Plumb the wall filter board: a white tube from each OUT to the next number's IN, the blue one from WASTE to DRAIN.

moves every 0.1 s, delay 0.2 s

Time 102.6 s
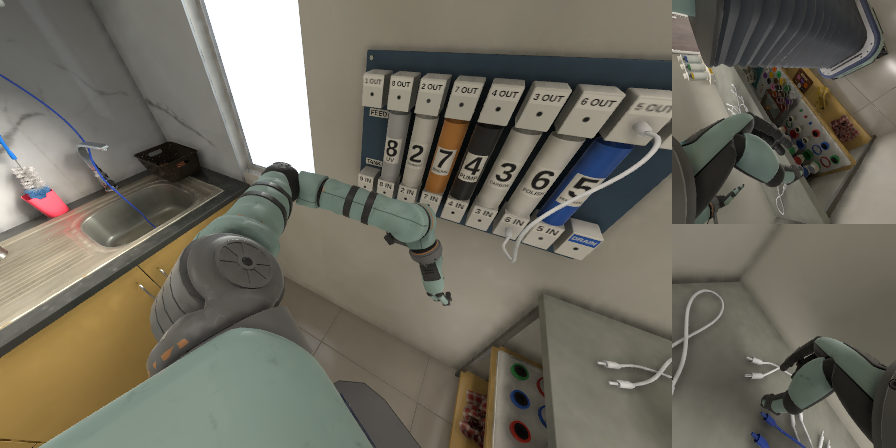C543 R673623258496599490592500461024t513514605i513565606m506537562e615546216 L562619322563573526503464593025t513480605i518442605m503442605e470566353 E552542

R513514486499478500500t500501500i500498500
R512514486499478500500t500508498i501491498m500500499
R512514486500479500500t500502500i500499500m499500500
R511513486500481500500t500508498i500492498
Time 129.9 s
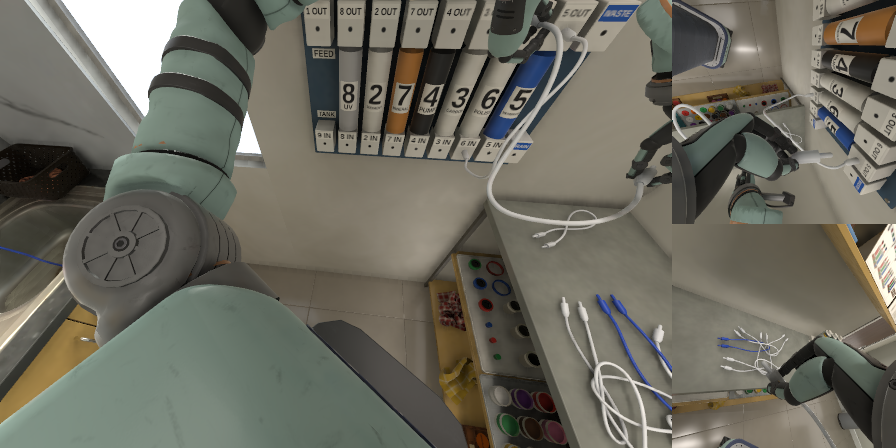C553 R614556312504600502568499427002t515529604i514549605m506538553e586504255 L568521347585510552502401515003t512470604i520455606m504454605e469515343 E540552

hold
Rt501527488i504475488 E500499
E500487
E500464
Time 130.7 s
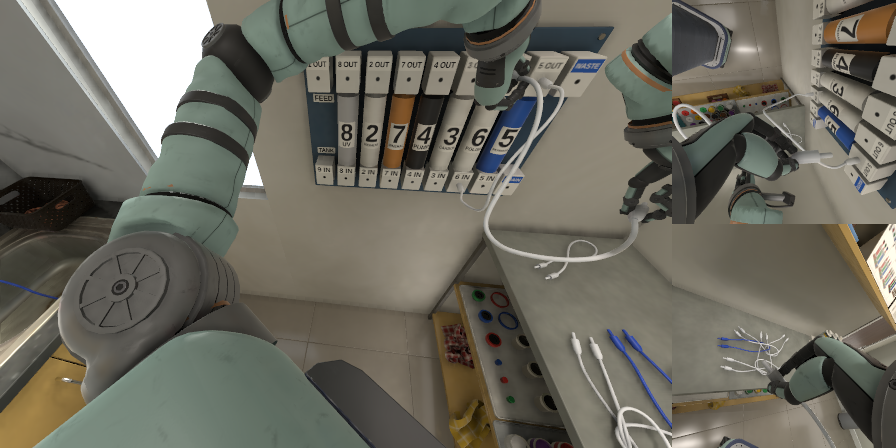C544 R613559310503600502568500427001t515530604i514550606m506538553e586508253 L568524344585510552503401514003t511470604i520455606m504454605e468518341 E540543

R499498498 L499498498
hold
hold
hold
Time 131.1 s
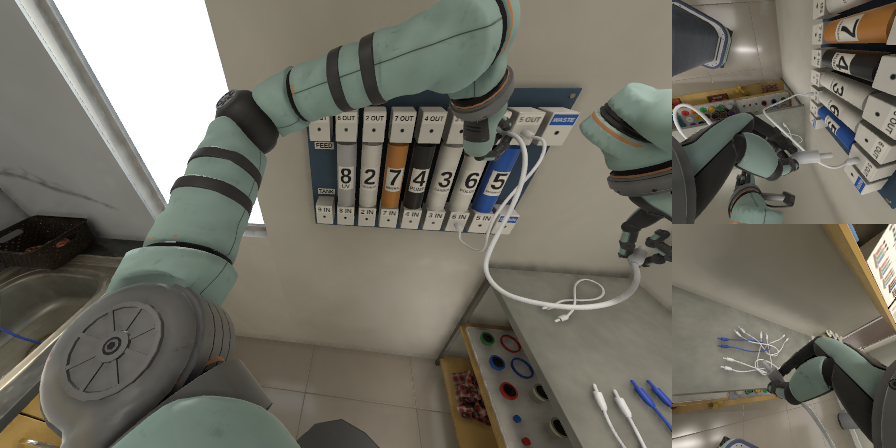C537 R613562309503600502568500427001t515530604i514550606m506538553e585510251 L568527343585510552503401514003t511470604i520455606m504454605e468520340 E540536

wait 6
Ri505473486
hold
hold
hold
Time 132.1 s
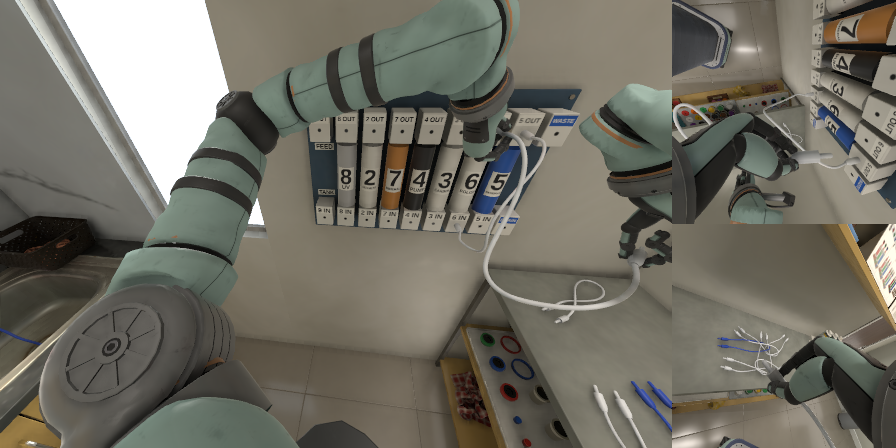C537 R613562309503600502568500427001t515530604i513550606m506538553e585510251 L568527343585510552503401514003t511470604i520455606m504454605e468520340 E540536

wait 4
Rt500526488
hold
hold
hold
L503507515496500500500
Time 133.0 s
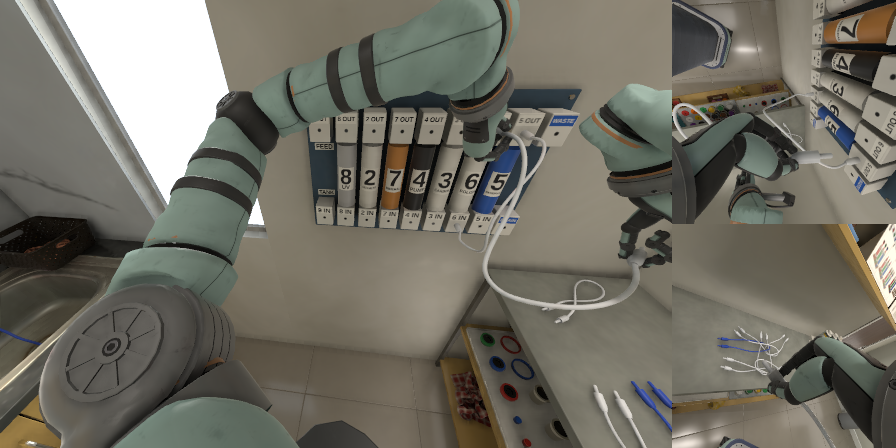C537 R613562309503600502568500427001t514530604i513550606m506538553e585510251 L568527343585510552503401514003t511470604i520455606m504454605e468520340 E540536

L505516532492501501500
L506520539491501501500
L506519538492500501500
L505515533494500501500
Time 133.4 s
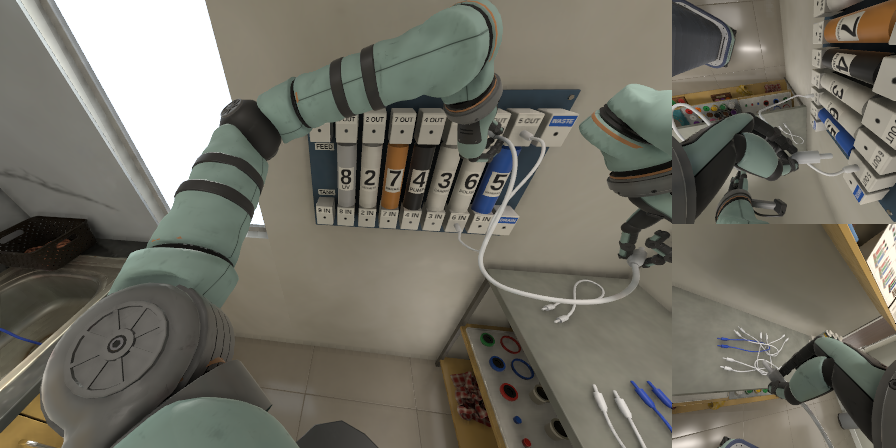C537 R613562309503600503568500427001t514530604i513550606m506538553e585510252 L569530351585514551504402520003t511470604i520455606m504454605e468524342 E540536

L504509526495500500500
L502503519
L501499514500500500500
L501499509
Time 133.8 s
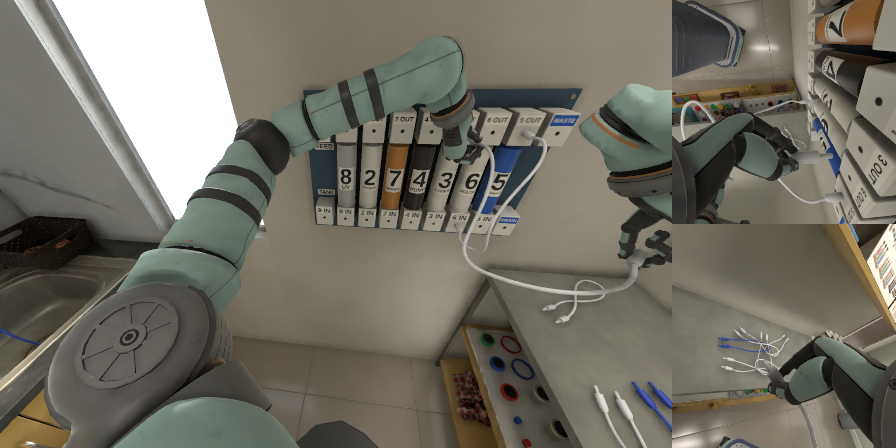C537 R613562309503600502568499427001t514530604i513550606m506538553e585510251 L572538366585520548505405531003t511470604i520455606m504454605e470531343 E540536

L501499504
L500498501
L500498500
hold
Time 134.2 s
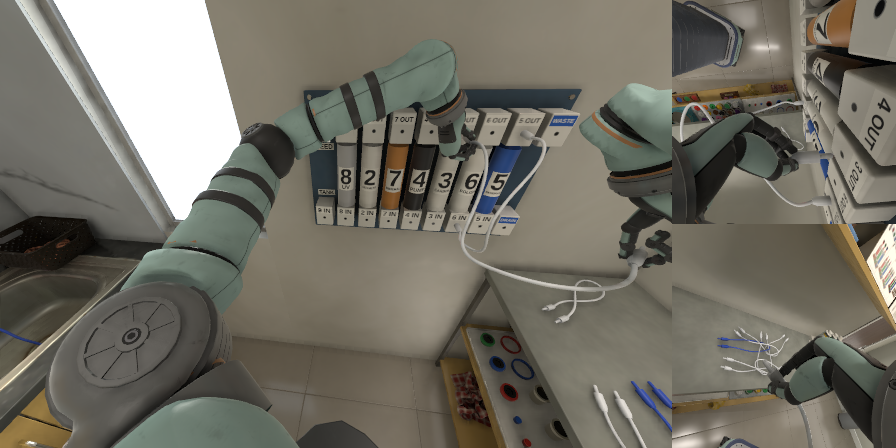C537 R613562309503600503568500427001t514530604i513550606m506538553e585510251 L572539371585520548505405531003t511470604i520455606m504454605e472532343 E540536

Rt499525488
hold
hold
hold
